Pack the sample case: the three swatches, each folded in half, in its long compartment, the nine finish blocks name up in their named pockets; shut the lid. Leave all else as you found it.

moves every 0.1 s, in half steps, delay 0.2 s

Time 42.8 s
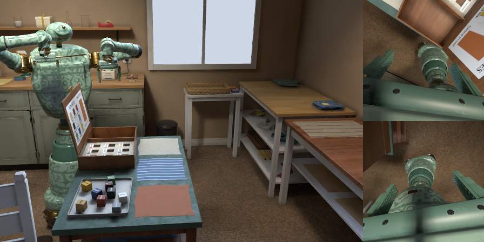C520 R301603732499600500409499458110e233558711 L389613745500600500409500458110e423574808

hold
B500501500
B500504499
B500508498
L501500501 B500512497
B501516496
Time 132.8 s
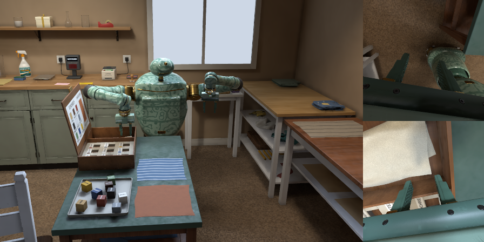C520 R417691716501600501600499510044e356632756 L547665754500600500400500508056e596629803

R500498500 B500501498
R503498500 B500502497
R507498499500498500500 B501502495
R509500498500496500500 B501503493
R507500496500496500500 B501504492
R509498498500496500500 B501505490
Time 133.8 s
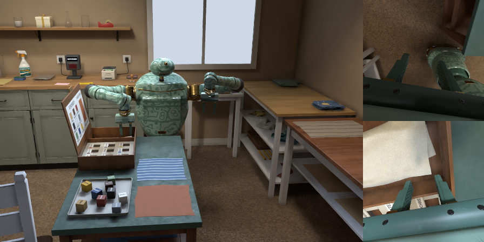C520 R416691716501600501600499510044e357631758 L546665750500600500401500512056e597629797

R519498494499494501500 B502508483
R517500492500492500500 B503509482
R517498492500492500500 B503509481
R520498493500492500500 B503510480
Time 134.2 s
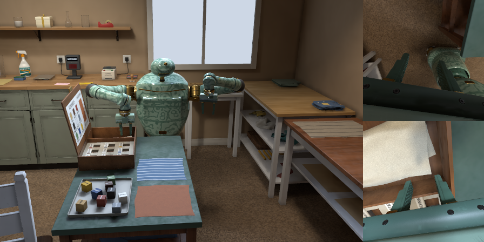C520 R417691716501600500600499510044e359631760 L543665745500600500402500517056e597629788

R520498493500492500500 B503510479
R522498491500492500500 B503510477
R522500491500492500500 B503511477
R522500491500490500500 B503511477
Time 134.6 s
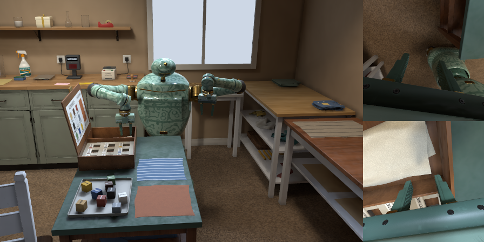C520 R417691715500600500600500510044e361631763 L541665739500600500403500524056e597629779

R525498491500490500500 B503511477
R523498493499490499500 B504511476
R523500493499490499500 B504511476
R523500490500490500500 B503512476
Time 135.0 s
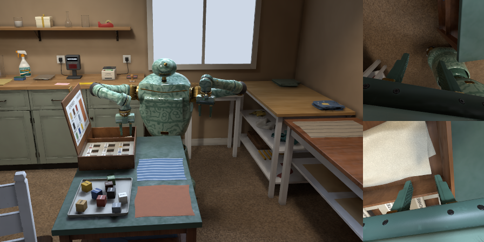C520 R417691715500600501600499510044e364630766 L537665733500600500405500530056e597629768

R523498490500490500500 B503512475
R525496491500490500500 B504511475
R522500491500492500500 B504511476
R522500491499492499500 B503511477
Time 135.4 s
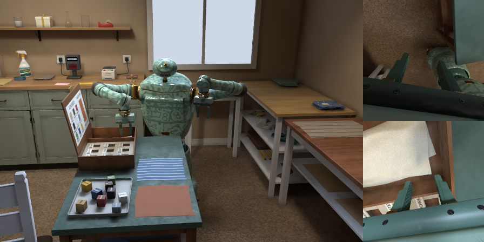C520 R417691716501600501599499510044e367630769 L533665726500600500407500538056e595629757

R525498491497490500500 B503511478
R523498493499490501500 B503511478
R520500493500492500500 B503510478
R519500491500492500500 B503509479
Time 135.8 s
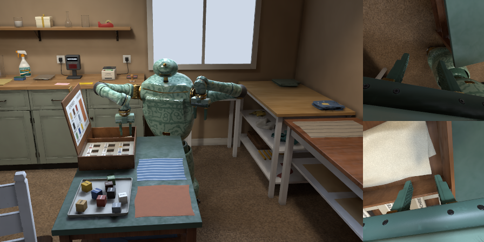C520 R417691716501600500599499510044e370630771 L529665720500600500410500544056e593629747

R517498492500492500500 B503509480
R519498494500494500500 B502509482
R517498495500494500500 B502508483
R516498494500492500500 B502508484
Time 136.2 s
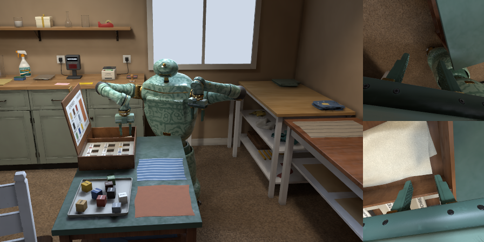C520 R416691716501600501600499510044e372630773 L524665715500600501413500549056e590629738

R513500494499494499500 B502507486
R514500495500496500500 B502506487
R511498498500496500500 B502505488
R509498498500496500500 B502505489
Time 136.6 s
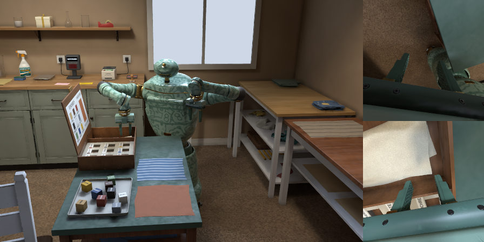C520 R416691716501600500600499510044e374630775 L521665712500600501416500553056e588629732

R507498496500496500500 B501504491
R509500498 B501503493
R506498500497498500500 B501503495
R503498500 B500502497
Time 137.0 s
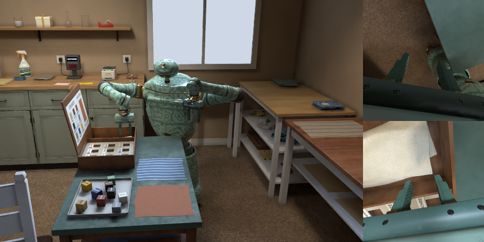C520 R416691716501600501600499510044e375630775 L519665710500600501417500556056e586629728

R503498500500498500500 B500501498
R501498501
hold
hold
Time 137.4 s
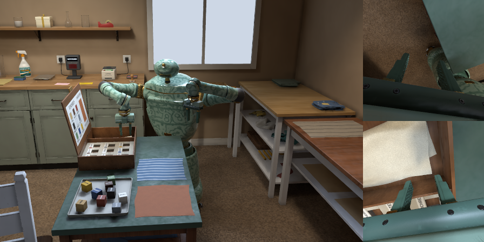C520 R416691716501600500599499510044e375630776 L518665709500600500418500557056e586629727

hold
R503510503
R506524503
R506536503
R504544502499502501500
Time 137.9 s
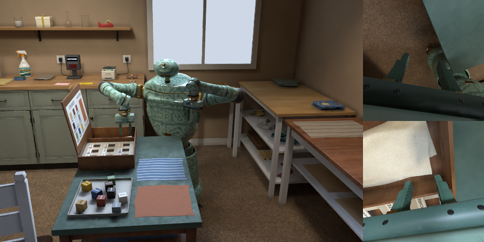C520 R416692716501600500599499510044e375630776 L518665709500600500418500557056e586629727

R501550501
R500548503
R500536503
R500522500500500500500
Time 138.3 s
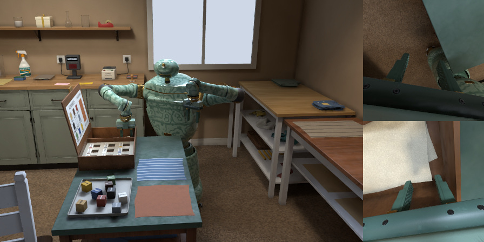C520 R417702716500600500600500509044e375637774 L518665709500600501418500557056e586629727

R500510500
hold
hold
hold
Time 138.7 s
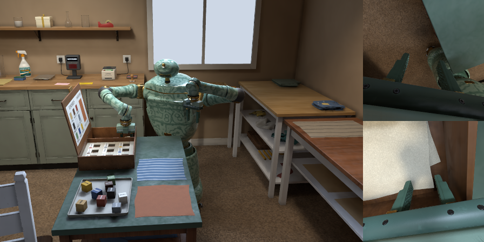C520 R417707716500600500600500509044e375639774 L518665709500600501418500557056e586629727

hold
R501500501
R501502501
R500504500
hold
R500502500
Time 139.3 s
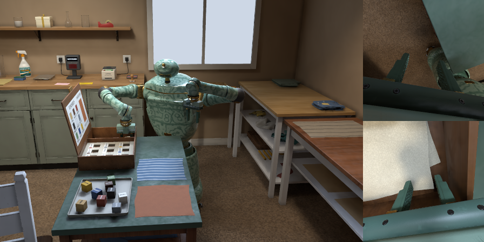C520 R417708716500600500600500509044e375639774 L518665709500600501418500557056e586629727

R501502501
R500502503
R500502503
R500502500
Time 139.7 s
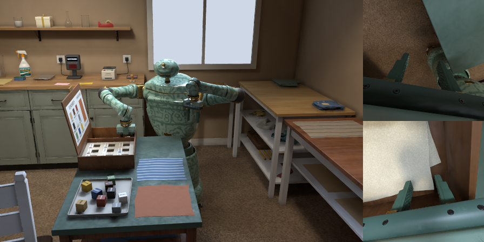C520 R417708716500600500600500509044e375640774 L518665709500600501418500557056e586629727

R500502500500500500488
hold
hold
hold
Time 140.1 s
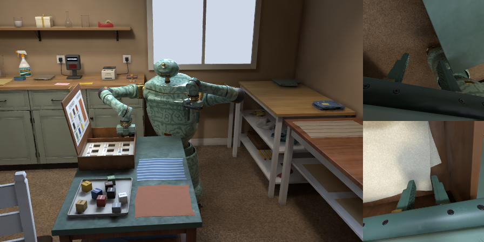C520 R417709716500600500600500509032e375640774 L518665709500600501418500557056e586629727

R501502501500500500490
R501502501500500500490
R501500501500500500497
hold
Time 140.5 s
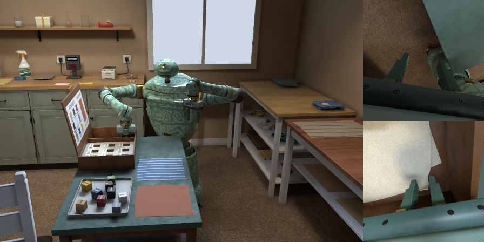C520 R417709716500600500600500509023e375640774 L518665709500600501418500557056e586629727

R501502501
hold
R501502501500500500490
hold
R501502501501500499497
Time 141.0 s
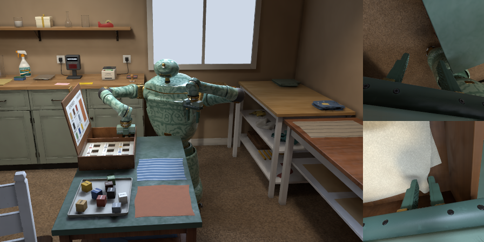C520 R417709716500600500600500509011e375640774 L518665709500600501418500557056e586629727

hold
hold
hold
hold
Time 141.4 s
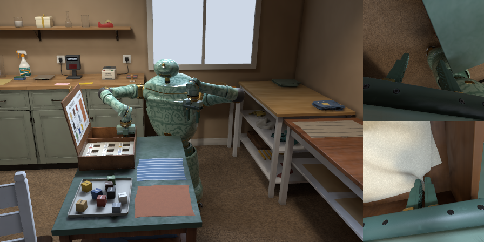C520 R417709716500600500600500509006e375640774 L518665709500600501418500557056e586629727

hold
hold
hold
R501500501
hold
R501502501500500500495
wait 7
R500486503
R501472504
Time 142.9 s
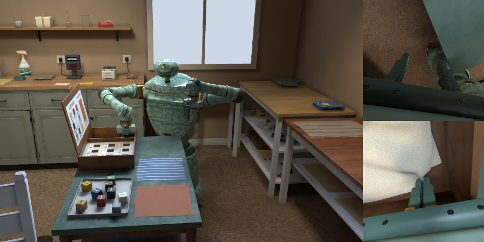C520 R417709716500600500600500509003e375640774 L518665709500600501418500557056e586629727

R498458507499500499500
R497450511
R498448515
R498452518
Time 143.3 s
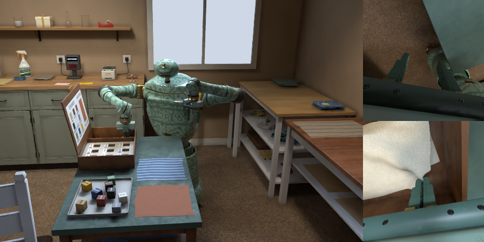C520 R417701717500600499600500509003e374635776 L518665709500600501418500557056e586629727

R495452524
R494452532
R492458539
R494464544
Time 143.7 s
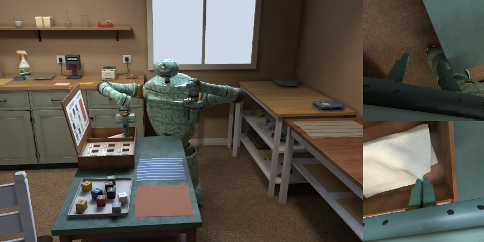C520 R416690722500600499600500509003e371629780 L518665709500600501418500557056e586629727

R493472546
R492478548
R493482549
R493484552
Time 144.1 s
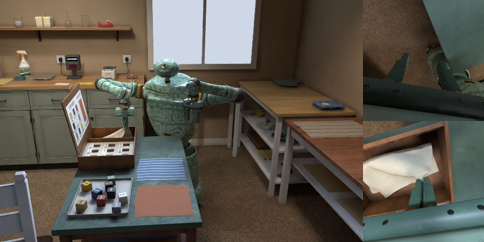C520 R414684732500600499600500509003e366626788 L518665709500600501418500557056e586629727

R494486556
R494490556
R493496555
R494502554
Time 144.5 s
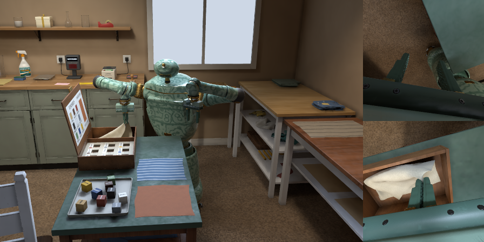C520 R412681744500600499600500509003e361624796 L518665709500600501418500557056e586629727

R496506552
R496510552
R496512549
R496514544
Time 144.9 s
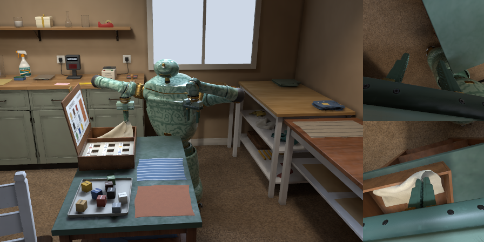C520 R411682755500600499600500509003e356626804 L518665709500600501418500557056e586629727

R498512534
R499508525
R499504514
R498502504500498500500
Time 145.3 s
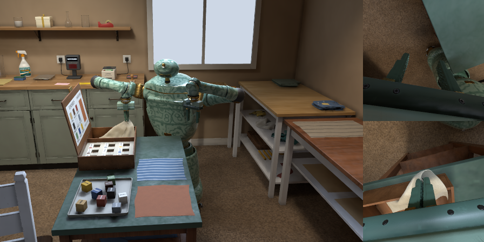C520 R411685763500600500600500509003e354628809 L518665709500600501418500557056e586629727

R500500500
hold
hold
hold
R497502494
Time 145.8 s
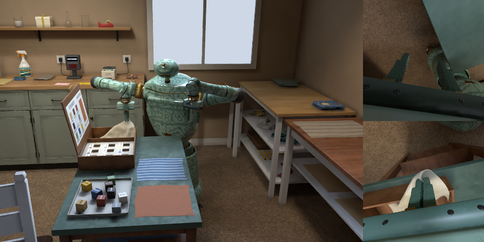C520 R411685763501600500600500510003e354628809 L518665709500600501418500557056e586629727

R492504488
R488504481501500501500
R488502478501502501534
R490494480
R492486485500500500533
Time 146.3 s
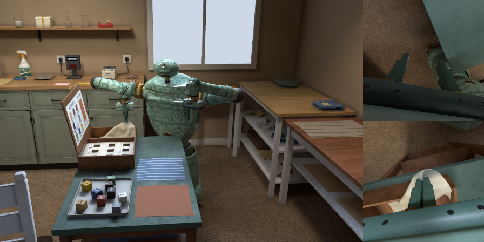C520 R409686760500600500600500509003e354629808 L518665709500600500418500557056e586629727

R495480494
R496476498
R497472500
R499472501
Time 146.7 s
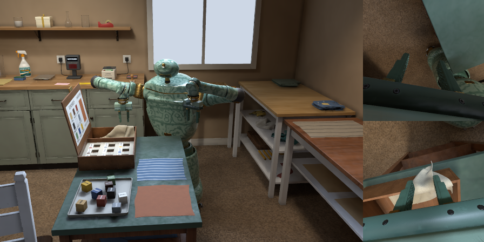C520 R407683757500600501600500509038e355627808 L518665709500600501418500557056e586629727

R500474503
R501480501499500501503
R500488500
R500496500500500500500
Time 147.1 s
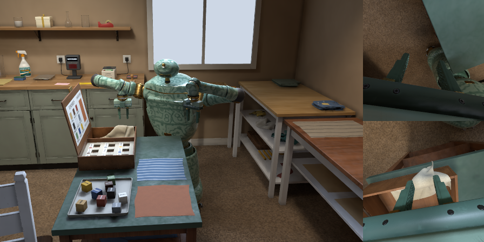C520 R407677757500600500600500509038e355624808 L518665709500600501418500557056e586629727

hold
hold
hold
hold
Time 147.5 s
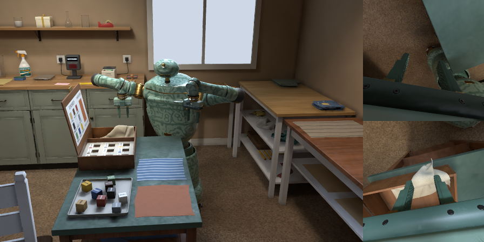C520 R407677757500600500600500509041e355624808 L518665709500600501418500557056e586629727

hold
R495494494500492500500 L486500505500504500500
R488490487500482500500 L468500510500510500497
R481488476500474503500 L451500512500514500500
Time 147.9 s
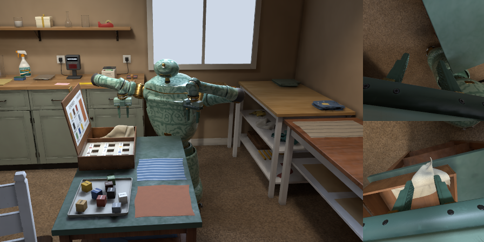C520 R407677757500600500600500510041e355624808 L518665709500600501418500557056e585628727

R479486471500468503500 L440500514500518500500
R477486469500466503500 L437500517499520501500
R476488470499464501500 L435502518499520501500
R476492470499464501500 L435502518501520501495
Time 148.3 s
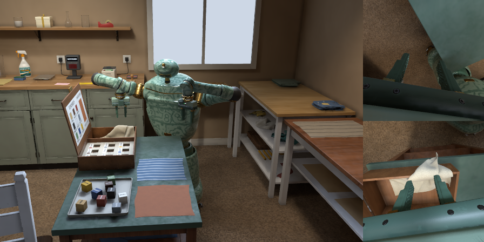C520 R402674751499600501595501530041e357622807 L507665712501600500425500566056e575624721

R477494472500466503500e510486491 L437502517501520501494
R477496472500466503500 L438504515499520501500
R479496473500464503500 L437504517499520501500
R479500473500464503500 L435504518500518503500
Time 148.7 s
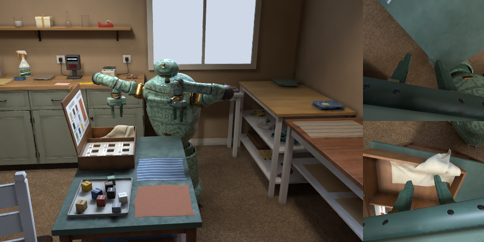C520 R397673745497600501584502554041e358619805 L493666715501600500436500577047e562622715

R479502473499466501500 L437506517500518503497
R480506475500466500500 L438506515500520500500
R479510476501466501500 L438506515500520500500
R479514476501466501500 L438508515499518501500
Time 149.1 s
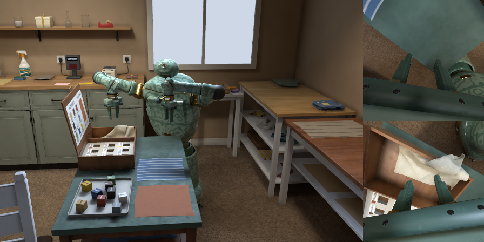C520 R392673739497600500566502575041e360619802 L479667719500600500448500585044e548620711

R480516475500464503500 L440510517500520503500
R479520476500464503500 L440512517500520503500
R480522478500466500500 L440514517500518500500
R480526478500466500500 L440516517500518500500
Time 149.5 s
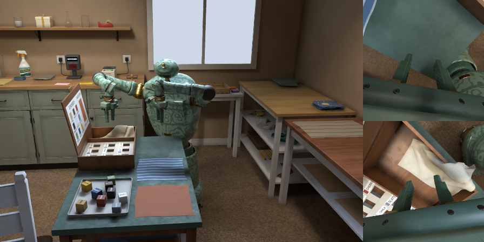C520 R388677733496600500544502590041e361621799 L465669722500600500461500592044e534622710

R480530478501466501500 L438518515499520501500e434526498
R480534478500466503500 L441520515499520501500
R481534479500466503500 L441520515500518503500
R482534484500468500500 L444520516500518503500
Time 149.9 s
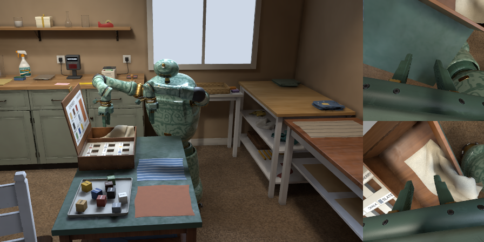C520 R383683728495600501519500598041e361624796 L452673726501600500475500597044e520626710

R484532485500472500500 L453518513500516500500
R488526487500478500500 L463514509500512500500
R492518491499484501500 L474510507499508501500
R497508497 L488504505
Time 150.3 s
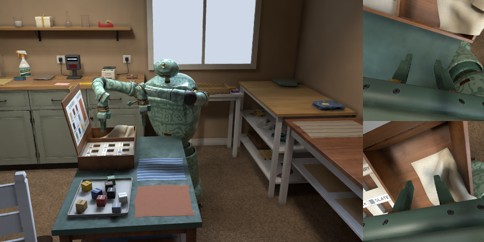C520 R379691724495600500496500600041e361627793 L440677729501600500488500599044e509630712

R499502501500498500500
hold
R501498501
hold
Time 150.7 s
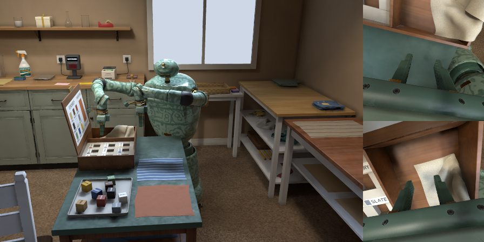C520 R378693723495600500490500600041e361628793 L437678729500600500490500600044e508630712

hold
L500498500500502500500
hold
R503496500 L500500503
hold
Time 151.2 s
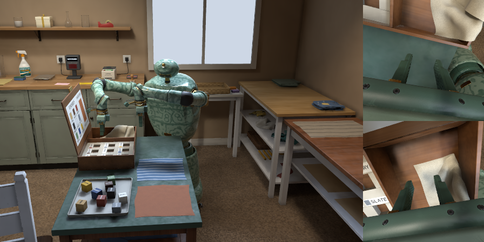C520 R378692723495600500490500600041e361628793 L437678729500600500491500600044e508630712

R500498500
hold
R501506501
R501514501
